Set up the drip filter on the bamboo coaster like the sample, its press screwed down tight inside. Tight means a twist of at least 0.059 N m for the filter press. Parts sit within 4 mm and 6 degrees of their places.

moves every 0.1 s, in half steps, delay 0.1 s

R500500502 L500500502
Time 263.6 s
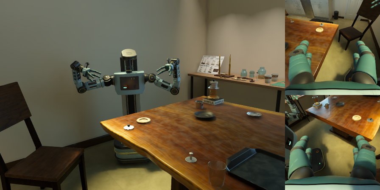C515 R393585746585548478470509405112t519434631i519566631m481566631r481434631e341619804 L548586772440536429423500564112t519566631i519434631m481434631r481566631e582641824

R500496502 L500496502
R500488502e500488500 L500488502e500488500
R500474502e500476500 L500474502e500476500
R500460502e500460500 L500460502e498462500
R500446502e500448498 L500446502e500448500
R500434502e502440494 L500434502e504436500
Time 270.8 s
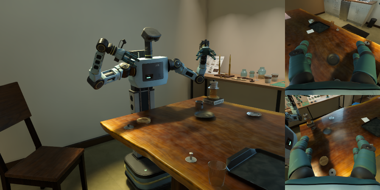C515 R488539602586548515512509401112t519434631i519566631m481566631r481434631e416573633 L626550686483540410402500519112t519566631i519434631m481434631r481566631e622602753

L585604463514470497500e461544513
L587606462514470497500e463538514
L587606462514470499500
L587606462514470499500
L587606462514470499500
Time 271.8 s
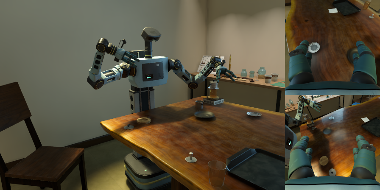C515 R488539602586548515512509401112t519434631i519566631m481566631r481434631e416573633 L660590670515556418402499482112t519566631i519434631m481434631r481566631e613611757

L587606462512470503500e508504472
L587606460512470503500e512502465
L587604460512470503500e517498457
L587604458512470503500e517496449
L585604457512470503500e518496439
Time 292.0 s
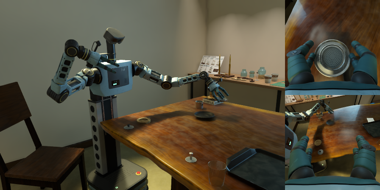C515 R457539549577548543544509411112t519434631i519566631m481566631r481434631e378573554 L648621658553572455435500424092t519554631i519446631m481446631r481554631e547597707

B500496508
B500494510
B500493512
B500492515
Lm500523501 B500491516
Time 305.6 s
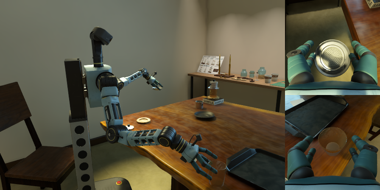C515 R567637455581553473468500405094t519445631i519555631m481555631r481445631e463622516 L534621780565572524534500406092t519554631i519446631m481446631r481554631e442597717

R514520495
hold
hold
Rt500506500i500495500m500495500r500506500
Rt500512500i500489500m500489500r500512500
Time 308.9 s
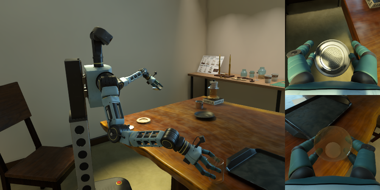C515 R569637456582553477473499404059t519464631i519539631m481538631r481465631e464621514 L535621780565572524534500406092t519554631i519446631m481446631r481554631e442597717

R453446607500460498500e445514510 Lm500526500
R448456619502458500500e441514514
R448466625502456500500e443512514
R448472627502454500500e445510516
R445478629502454500500e447508519
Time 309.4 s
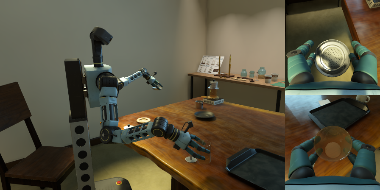C515 R560627477585553499499499400059t519464631i519539631m481538631r481465631e453624516 L534621780565572524534500406092t519554631i519446631m481446631r481554631e442597717

R445480629502454500500e449506519
R445484629502454500500e451506519
R445486629500454500500e455504519
R445490631502454500500e457504519
R445492631502454500500e459502519
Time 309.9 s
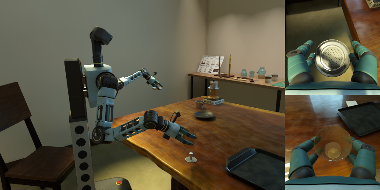C515 R550624503581553524529499404059t519464631i519539631m481538631r481465631e442626520 L534621780565572524534500406092t519554631i519446631m481446631r481554631e442597717

R445494631502454500500e463500520
R445494629502454500500e465500518
R445496631502454500500e469498516
R445496631502456500500e473498514
R445498631502456500500e477498513 Lm500526501
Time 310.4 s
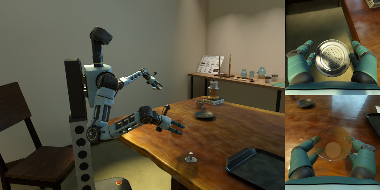C515 R539623530570553548556499417059t519464631i519539631m481538631r481465631e434626525 L534621780565572524534500406092t519554631i519446631m481446631r481554631e442597717

R445498629502456500500e481498511
R445500629502454500500e488500507
R445500629502454500500e494500506
R445502631502454500500e500502504
R447502631502456500500e506502502
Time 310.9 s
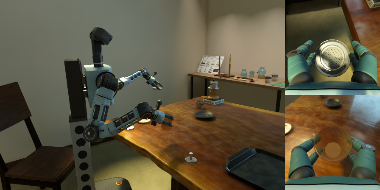C515 R528623557553553566578500438059t519464631i519539631m481538631r481465631e429625527 L534621780565572524534500406092t519554631i519446631m481446631r481554631e442597717

R445504631502456500500e514504501
R445504629502456500500e522506501
R445504629502454500500e532510502
R447506629502454500500e542512507
R447508629500456500500e549516511
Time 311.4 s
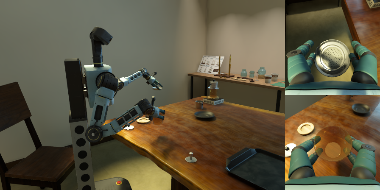C515 R516624587528553580594500467059t519464631i519539631m481538631r481465631e433627528 L534621780565572524534500406092t519554631i519446631m481446631r481554631e442597717

R447510629500456500500e555518520
R445512629500456500500e560518528
R447514629502456500500e562518538
R447518629502456500500e563518546
R450520625502456500500e563516554
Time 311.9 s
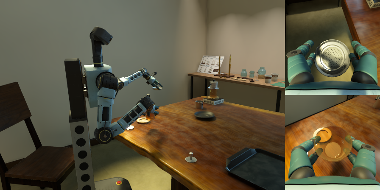C515 R506626611505553585600500494059t519464631i519539631m481538631r481465631e442630532 L534621781565572524534500406092t519554631i519446631m481446631r481554631e442597717

R455524609500462500500e555512554
R464526590500468500500e543506547 Lr500474500
R474526562500476500500e530504534
R484520537502484500500
R491514517
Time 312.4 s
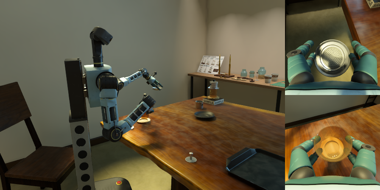C515 R497632633483553583598500520059t519464631i519539631m481538631r481465631e453632542 L534621781565572524534500406092t519554631i519446631m481446631r481554631e442597717

hold
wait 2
Lr500474501
hold
R498498500
R498500506
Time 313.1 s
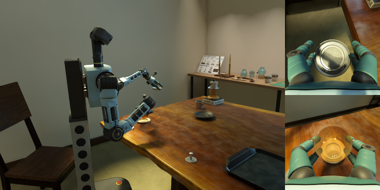C515 R497634635481552583597500523059t519464631i519539631m481538631r481465631e453632543 L534621781565572524534500406092t519554631i519446631m481446631r481554631e442597717

R497502512
R497504514
R497506512
R497506508
R498508504
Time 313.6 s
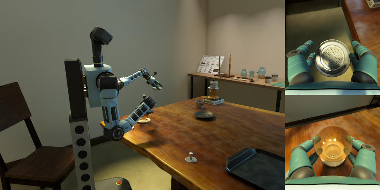C515 R496635638480552583597500523059t519464631i519539631m481538631r481465631e453632544 L534621781565572524534500406092t519554631i519446631m481446631r481554631e442597717

R498510500
R498514498
R498514498
R498514498
R500512498
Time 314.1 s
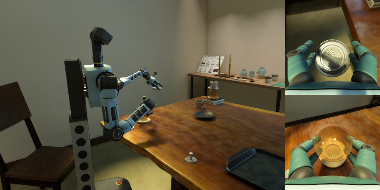C515 R496637638480552583597500523059t519464631i519539631m481538631r481465631e453632544 L534621781565572524534500406092t519554631i519446631m481446631r481554631e442597717

R500510498
R498508498
R498506498
Lm500526502
hold
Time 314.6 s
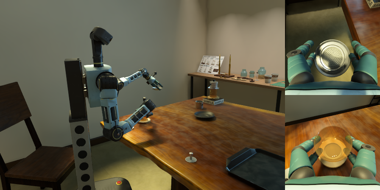C515 R496640638481552583597500523059t519464631i519539631m481538631r481465631e452632543 L534621781565572524534500406092t519554631i519446631m481446631r481554631e442597717

hold
Rt500508499i500488499m500487498r500513498
Rt499500500i500501500m500501500r500501500
Rt500498500i500502500m500502500r500498500 Lm500526501
Rt500496500i500503500m500504500r500496500
Rt500489500i500509500m500510500r500488500
Rt500487500i500512500m500511500r500486500 Lm500527500
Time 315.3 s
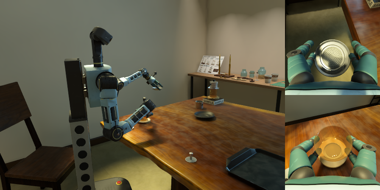C515 R496640638481552583597500523066t519460631i519542631m481542631r481462631e452632543 L534621781565572524534500406092t519554631i519446631m481446632r481554631e442597717

Rt500492500i500506500m500506500r500490500
R498500498r500496500
R501494490t500495500i500505500m500506500r500494500e498500502
R504486474e500500494 Lm500526500
R509472454t500495500i500506500m500506500r500494500e503498484
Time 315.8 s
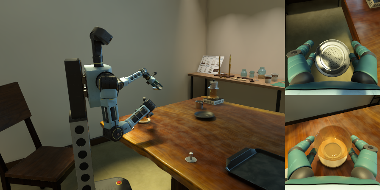C515 R496639638481552583597500523088t519448631i519552631m481552631r481449631e452632543 L534621781565572524534500406092t519554631i519446631m481446631r481554631e442597717

R512462439i500503500e508496472
R514460437e510496471
R512464445e510496477 Lm500526500
R509474460e507496484
R503486478500498500500
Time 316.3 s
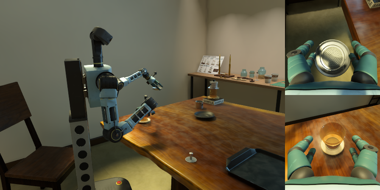C515 R499633627481552583597500522095t519444631i519556631m481556631r481444631e453632538 L534621780566572524534500406092t519554631i519446631m481446631r481554631e442597717

R501494490
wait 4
R498500496
hold
hold
Lr500473502
hold
hold
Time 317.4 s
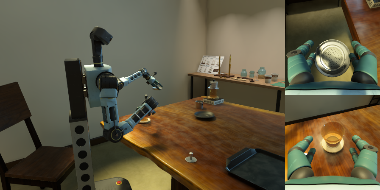C515 R499632625480552583597500523095t519444631i519556631m481556631r481444631e453631537 L534621781565572524534500406092t519554631i519446631m481446631r481554631e442597717

R507492482498512500500 L491498481500506500500m500525500r500473501
R516484465496526500500 L485496461500512500500
R527482452494538498500 L475496430500522500500
R537482448494544498500e463498486 L466494406500532500500
R545486449494546500500e466498494 L459496385500538500500r500472500
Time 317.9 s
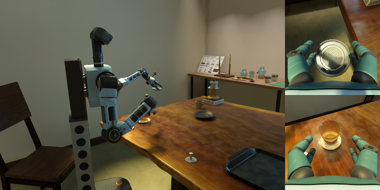C515 R502630621489554583599500512095t519444631i519556631m481556631r481444631e450631534 L533621776567572521529500404092t519554631i519446631m481447631r481554632e438600717

R549490449494546500500e470498498 L454496377500542500500e431542487
R551492451494548500500e474498500 L454496371498544500500e433538484
R553492451492548501500e478500505 L452494369498546500500e439532484
R553492451492548501500e481500509 L452494369498546500500e443528482
R553492453494548502500e487502513 L452494369498546502500m500526501e449524483
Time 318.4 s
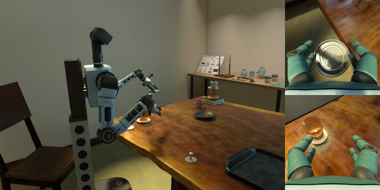C515 R512628611516558580598500480095t519444631i519556631m481556631r481444631e444630533 L524620751570571502503501400092t519554631i519446631m481446631r481553631e424608714

R547492457494542502500e489502513 L452494369498546502500e453520483
R539494462496536502500 L454494369498546502500e459518483
R526494474496524500500 L452494369498548500500r500474500e461516481
R513498485498514500500 L452494369498548500500e467516482
R504498494 L452494369498546500500e471514482
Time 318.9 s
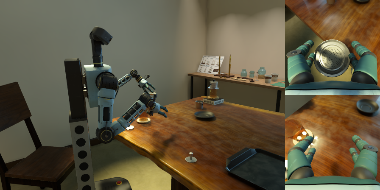C515 R522627603536561570589500455095t519444631i519556631m481556631r481444631e442631536 L515620725567572481472501404092t519554631i519446631m481446631r481553631e414613710

L454494369500546502500e475512484
L454494369500546502500e479510485
L454494369498546500500
L454496369498546500500m500527502
L454496369498546500500r500474500
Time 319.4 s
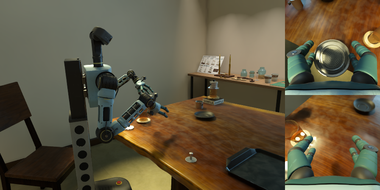C515 R523626603538562569588500452095t519444631i519556631m481556631r481444631e442631536 L506619698558572462444501417092t519554631i519446631m481446631r481553631e408615707

L454496369498546502500
L454496369498546502500r500475499e505508492
L456498369498546502500e513510491
L458500371498544500500m500528501e519512491
L462504381498542500500r500475500e521510491
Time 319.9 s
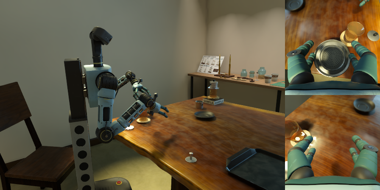C515 R523627603538562569588500452095t519444631i519556631m481556631r481444631e442631536 L497618672543572446421500438092t519554631i519446631m481446631r481553631e407617705

L469506396500536500500e523510491
L477510422500528500500e521508491
L486510445498520500500m500528500r500475501
L492508469
L497504486
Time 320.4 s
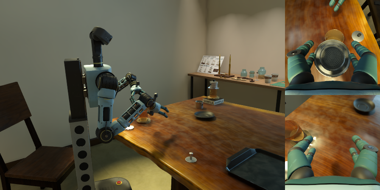C515 R523627602538562569588500452095t519444631i519556631m481556631r481444631e442631536 L491620652530572437409500458092t519554631i519446631m481446631r481553630e411618703

hold
hold
Lr500474502
Lm500527500
L503500490
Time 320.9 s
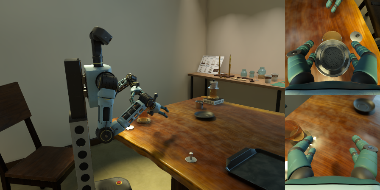C515 R523626602538562569588500452095t519444631i519556631m481556631r481444631e442631536 L491621651528571436408500460092t519554631i519446631m481447631r481555631e411619703

L510500475m500526500
L517502457
L524502443r500473501
L524504439
L522504443m500525500r500472501
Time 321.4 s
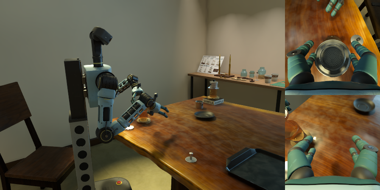C515 R523627602538562569588500452095t519444631i519556631m481556631r481444631e442631536 L494621644528571436408500460092t519554631i519446631m481447631r481555631e416620702

L517506453
L512508465e523512479
L508510476
L503512486r500472501
L502514494m500525500
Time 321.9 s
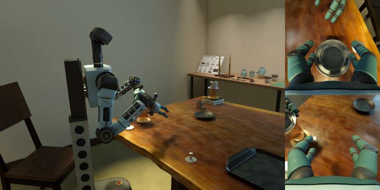C515 R523627602538562569588500452095t519444631i519556631m481556631r481444631e442631536 L498623636528571436408500460092t519554631i519446631m481447631r481555631e422622698

L500514498r500471501
L498514500
L498514500m500524501
L498512500
hold
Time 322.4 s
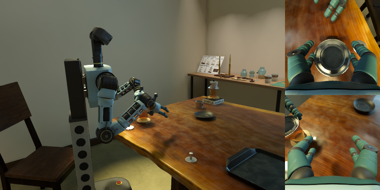C515 R523626602538562569588500452095t519444631i519556631m481556631r481444631e442631536 L498626636528571436408500460092t519554631i519446631m481446631r481554631e421623698

L498506498r500472500
L498506498m500525501
hold
Lm500526501
hold
L500504498
L500502498r500474500
L500492498m500527501
L496480504
L488474523
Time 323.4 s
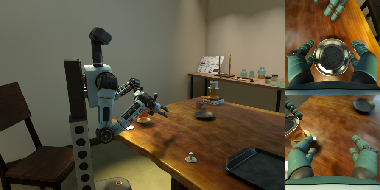C515 R523627602538561569588500452095t519444631i519556631m481556631r481444631e442631536 L498626636528572436408500460092t519554631i519446631m481445631r481553631e420623698

L477474547r500474500e477486521
L470478560e462484524
L470482562r500475500e458482523
L475488552m500528502e465484520
L481492539m500528501
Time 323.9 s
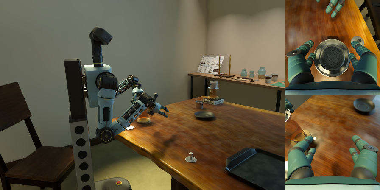C515 R523626602538561569588500452095t519444631i519556631m481556631r481444631e442631536 L494622644528571436408500460092t519554631i519446631m481445631r481553631e416620701

L489494521r500475501
hold
L496498502502500500500
hold
hold
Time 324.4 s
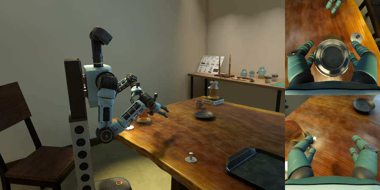C515 R523626602538562569588500452095t519444631i519556631m481556631r481444631e442631536 L492621649528571436408500460092t519554631i519446631m481446631r481554631e412619703

Lm500528501
L503500492r500475501
L509502481
L514502467
L519504455
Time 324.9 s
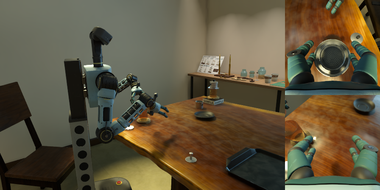C515 R523626602538562569588500452095t519444631i519556631m481556631r481444631e442631536 L493621648528572436408500460092t519554631i519446631m481446631r481554631e413619703

L519504451
L517504453
L514506463
L510508473
L507510482e507510484
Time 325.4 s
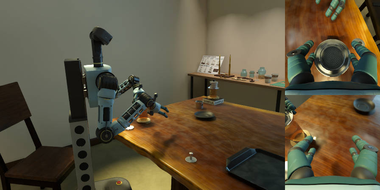C515 R523626602538562569588500452095t519444631i519556631m481556631r481444631e442631536 L496622639528572436408500460092t519554631i519446631m481446631r481554631e420621701

L503512490
L500514494
L498516498
L498514498
L498512500m500528500
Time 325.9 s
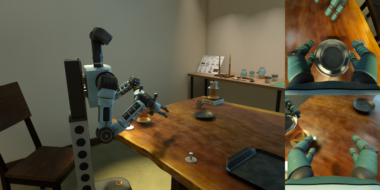C515 R523626602538562569588500452095t519444631i519556631m481556631r481444631e442631536 L497625637528572436408500460092t519554631i519446631m481446631r481554631e420622698

L498510500
L498508500
L498506500m500527500
hold
hold
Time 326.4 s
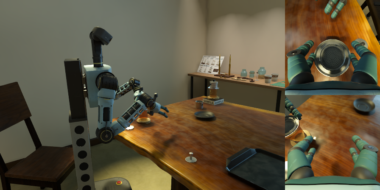C515 R523626602538562569588500452095t519444631i519556631m481556631r481444631e442631536 L497627637528572436408500460092t519554631i519446631m481447631r481554631e419622698

hold
Lt500506500i500494500m500520503r500480503
Lt500509500i500491500m500516505r500485505
Lm500514505r500486505
Lm500513505r500487505
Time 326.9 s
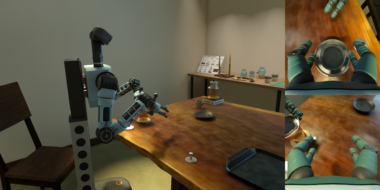C515 R523626602538562569588500452095t519444631i519556631m481556631r481444631e442631536 L497627637528572436408500460105t519561631i519440631m481446633r481555632e419622698

L498500500t500504500i500495500m500508504r500491504
L493490510m500506503r500493504
L489476521m500504502r500495503
L482460535m500502501r500496502
L479448545m500501501r500498501
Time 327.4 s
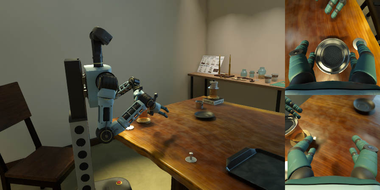C515 R523627602538562569588500452095t519444631i519556631m481556631r481444631e442631536 L496625639528572436408500460112t519566631i519434631m481444635r481557635e419622699

L479450543m500499500r500500499
L484460535m500494498r500506498e497490514
L489476519m500491496r500510496
Lm500491496r500509496
L498496502r500506497
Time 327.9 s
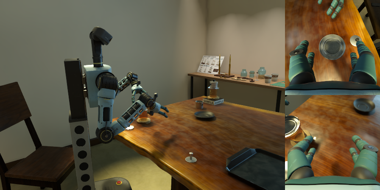C515 R523626602538562569588500452095t519444631i519556631m481556631r481444631e442631536 L493617647528572436408500460112t519566631i519433631m481439633r481561634e417619704

hold
L498498500
hold
R501496488498502500500t500512500i500489500m500489500r500511500
R504490472496506502500
R518486445494510504500t500512500i500489500m500489500r500511500
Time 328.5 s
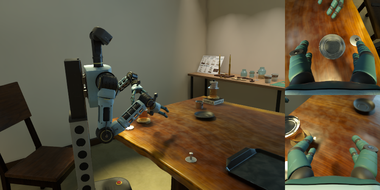C515 R523626602538562569588500452091t519447631i519554631m481554632r481446631e442631536 L493617647528572436408500460112t519566631i519433631m481434631r481566631e417619704

R536486416489516507500t500512500i500489500m500490500r500510500e529498482
R551490393487520509500t500506500i500489500m500489500r500511500e542498477
R560492380485522509500t500505500i500490500m500490500r500510500e548496475
R563496372485524511500t500504500i500496500m500496500r500504500e550494469
R561498370483524511500t500502500e548490467
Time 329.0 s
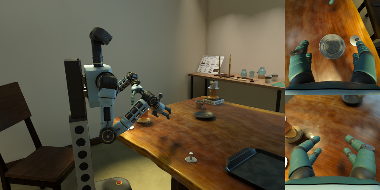C515 R530624586541568561582500443059t519462631i519537631m481538632r481462632e448630532 L493617647528572436408500460112t519566631i519433631m481434631r481566631e417619704

R559500368483526511500t500506500i500492499m500492499r500508499e547486463
R555500365483526511500t500501500i500499500m500499500r500501500e545484461
R549500363485526513500t500506499i500491498m500491498r500509498e543480459
R545500361485526513500t500499500i500502500m500502500r500499500e536472442
R541502360487526513500m500502500r500498500e529462430
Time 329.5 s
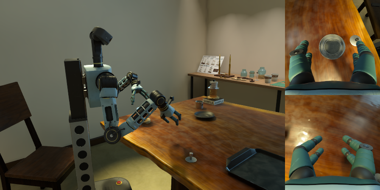C515 R542625559544577546572500430048t519468631i519532631m481532631r481468631e457628525 L493617647528572436408500460112t519566631i519433631m481434631r481566631e417619704

R537502358487526513500e525460431
R531502358487524515500
R525504357487524515500e516454433
R519508357487524515500e512452435
R515510357487526515500e510456445
